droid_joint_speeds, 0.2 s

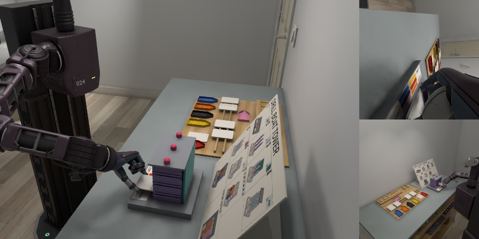R joints 70 62 -80 86 129 -50 -120, 546 -219 871, 61 22 -76, -33 94 2, 36, tips 13 6 104, 12 72 105, 5 38 53, -8 36 47, -18 35 43. Torso joints 595. Base. Camera 996 -731 1419, -47 74 -47, 84 54 1

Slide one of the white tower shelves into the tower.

[-0.14, -0.06, 0.13, -0.07, 0.08, 0.17, -0.28, 0.74, 0.000, 0.000, 0.000, 0.000, 0.000, 0.000, 0.000, 0.000, 0.000, 0.000, 0.000, 0.000, 0.000, 0.000, 0.000, 0.000, 0.000, 0.000, 0.00]
